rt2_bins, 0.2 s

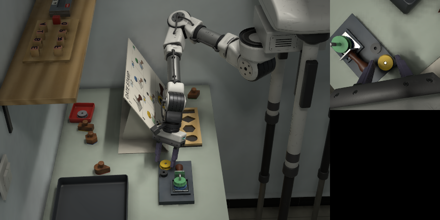R 578 140 44, 20 32 -92, 83 -56 -1, 53. Base. Camera 638 1568 1351, -4 -80 -60, -100 7 -3

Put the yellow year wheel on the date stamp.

0 127 128 122 128 128 128 131 128 128 128
